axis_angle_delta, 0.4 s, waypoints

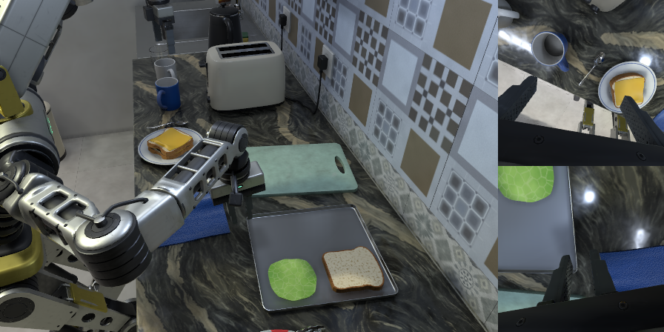R 424 -346 93, 11 1 -99, -98 18 -10, 24. L 487 272 262, 0 0 -100, 0 -100 0, 110. Base. Camera 143 -919 718, 37 70 -61, 88 -48 -1

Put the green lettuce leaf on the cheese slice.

right position: 1.3 -10.2 -3.0; rotation: -0.05 0.42 -0.91 9.0
left position: 0.0 0.0 0.0
base: 0.0 0.0 0.0
